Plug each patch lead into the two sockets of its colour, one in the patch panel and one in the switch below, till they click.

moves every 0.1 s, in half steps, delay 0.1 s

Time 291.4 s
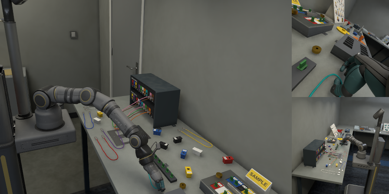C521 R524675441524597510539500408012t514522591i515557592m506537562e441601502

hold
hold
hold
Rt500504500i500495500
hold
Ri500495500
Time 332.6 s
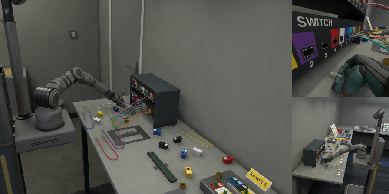C521 R487676630553573543562500422002t516527590i516547591m505537562e397599585

Rt501516492i503486491
Rm500500497
Rm500500497
Rt501516491
Rm500500497
hold
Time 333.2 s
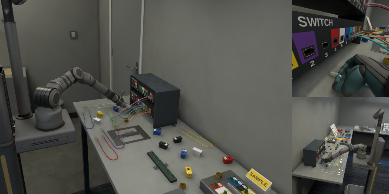C521 R487676630553573543562500422002t515527590i515547591m505537556e397599585

hold
R501486498m500500498
R501468496500502500500
R501438484502506497500t501514492i503487491m500501498
R497416469504512491500t500510495i502491494
R495394448507522483500t500507497i501493496m500501499
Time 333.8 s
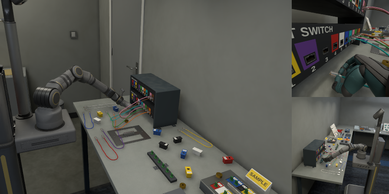C521 R487670629555573542561500421002t515528590i515547592m505537553e395593584

R491384428508530474500
R491374411512538469500t501508496i502492495
R490370401511542466500t501510495i502491494
R490366394512546465500t501511494i502489493
R494368392513548463500t501513493i502488492
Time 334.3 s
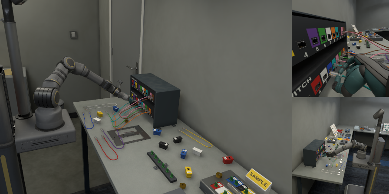C521 R486646613575558532542496409003t515527590i516547592m505538553e383580581

R504390399511544466500t501514492i502487491
R518420413509536472500t501516491i502485490
R536466433506524480500
R548500451503516488500t501514493i502487492
R547520467t501510495i502491494
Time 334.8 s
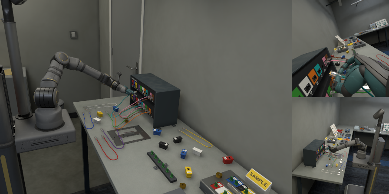C521 R489628595591540514517497401002t515528590i516547592m505538553e381578580

R538524480t500507497i501493496
R522518489
hold
hold
hold
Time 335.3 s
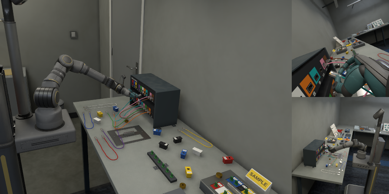C521 R495631592592538512514497401003t515527591i515547592m505538553e385581581

hold
hold
hold
hold
hold
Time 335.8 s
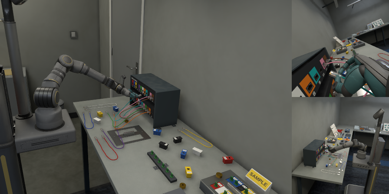C521 R495631592592538512514497401003t515527591i515547592m505538553e385581581

hold
R517498507502500501500
R531496514502500504500
R542496519
R542496519501502506500
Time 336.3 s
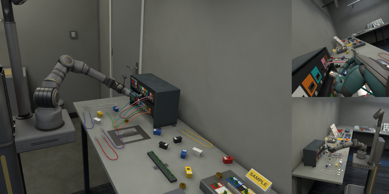C521 R498631593591539512514498401003t515527591i515547592m505538553e388582581

R533498515
R525498510
R514500505
R509498501
R504498501499498512500
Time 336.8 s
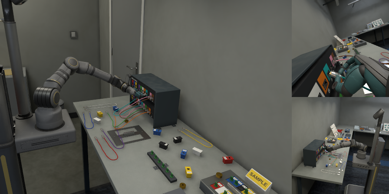C521 R503631596590541511513498401003t515527591i515547592m505538553e393584581

R501498498496496524500
R501496498493496539500
R501492498490496549500t502508496i502492495
R501490498491498555500t501507497
R501488498491498555500
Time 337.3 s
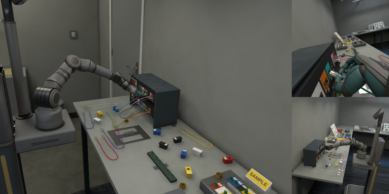C521 R503631596580560511516497401003t515527590i516547592m505538553e399578576

R503486499492498543500
R504488501495494533500
R504490501495488521500t501509496i500491495e511492491
R507492500497480515500t502511495i501490493e493488495
R507494497498468506500t502512494i502488492
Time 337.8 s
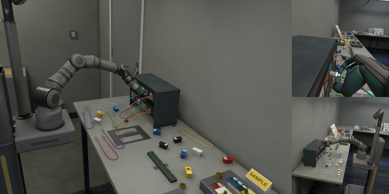C521 R503629596561579510520497402003t515527591i515547592m505538553e404576573

R506496495501458498500t501508496i502492495
R507496493502458494500
R506498495503462495500t501510495i502491494
R505500496502474497500t501511495i502489493
R504500498t501513494i502487492
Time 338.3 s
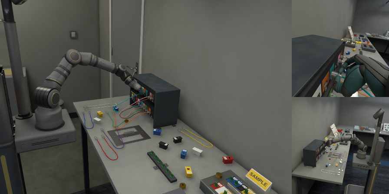C521 R504629596557578526544497410002t516528590i517547592m505538553e399569569

R503502499501500498500t501514493i502486491
R503502499500510500500t501510495i502490494
R504500501500512500500t501507497i502493496
R504498501i501492495
Rt500508496i500491494
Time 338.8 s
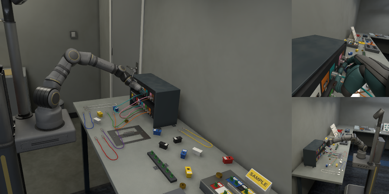C521 R504629596557578525544497410002t516528591i517547592m505538553e400570570

Rt500507497
R502498497i501492495
hold
Rt501508496i500491494
Rt501509495i499490493
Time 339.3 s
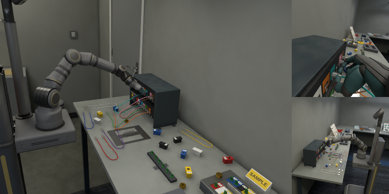C521 R505629596558578525543497410002t516528591i518547592m505538553e400570570

Rt501511494i499488492
Rt502513493i499487491
R500500500t502515492i499486490
R500504500498500499500t503513493i501488492
R501504498497502498500t503515492i502487491
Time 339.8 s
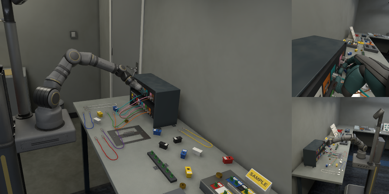C521 R505628596558578525543497410003t515527591i516546591m505538553e400570570

Rt504517491i503486491
R504502498
hold
R504502501i503486490
R508502503
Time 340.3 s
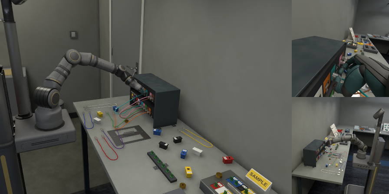C521 R505628596559577524543495410003t515527591i516546591m505538553e400570571

R511502502
R514504505
R514506505
R514506505
R514506505
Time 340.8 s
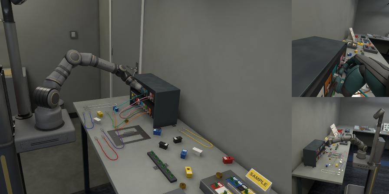C521 R505628596559577523542495410003t515527591i516547591m505538553e401571571

hold
hold
hold
hold
R503508499
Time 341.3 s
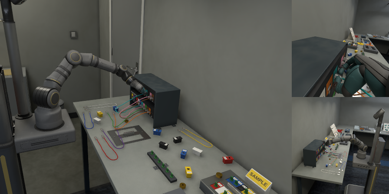C521 R506628597559577524542495410003t514527591i516547591m505538553e401572571

R499506497
R497506498
hold
R497506498
hold
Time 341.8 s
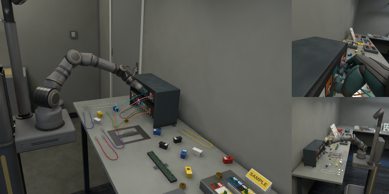C521 R506628597559577524543495410003t515527591i516547591m505538553e401571571

hold
R501504498
Rt503513493i502489493
R503504499t501505498i501496498
Rt500499500i500501500
R503504499t499498500
Rt499497500i499502500
Rt500497500i499503500
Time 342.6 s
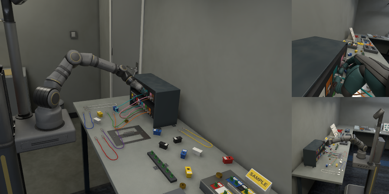C521 R506628597559577524542495410005t515526591i516547591m505538553e401571571

Rt500496500i499505500
Rt500498500
Rt499500500i500504500m500499504
Rt500501500i500503501m500498506
Rm500499507
